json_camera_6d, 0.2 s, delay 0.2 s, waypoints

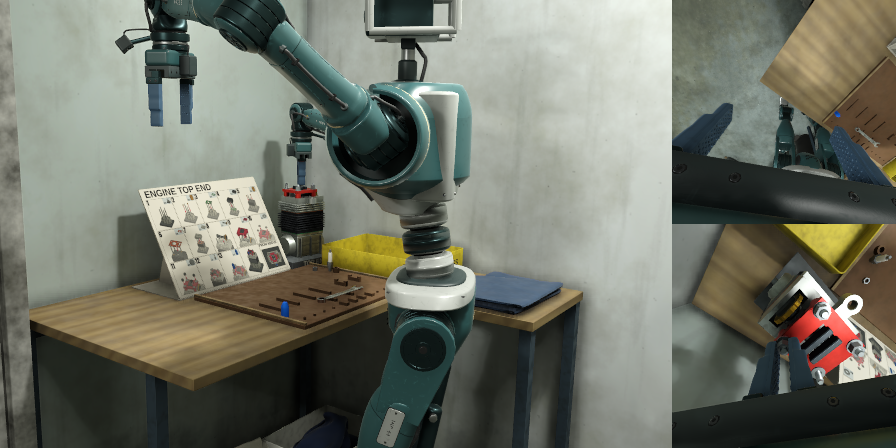R -108 -134 2214, -2 98 18, 20 18 -96, 12. L -301 -193 1312, -1 98 18, 23 -17 96, 110. Base. Camera 1330, 2 -98 -18
{"right": {"position": [-0.108, -0.134, 2.214], "rotation": [0.979, -0.019, 0.201, 0.201, 0.180, -0.963], "gripper": 0.012}, "left": {"position": [-0.301, -0.193, 1.312], "rotation": [-0.974, -0.055, 0.220, 0.227, -0.170, 0.959], "gripper": 0.110}, "base": [0.000, 0.000, 0.000]}

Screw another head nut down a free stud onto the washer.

{"right": {"position": [-0.108, -0.135, 2.215], "rotation": [0.910, 0.090, -0.404, -0.413, 0.163, -0.896], "gripper": 0.000}, "left": {"position": [-0.301, -0.193, 1.312], "rotation": [-0.974, -0.055, 0.220, 0.227, -0.170, 0.959], "gripper": 0.110}, "base": [0.000, 0.000, 0.000]}
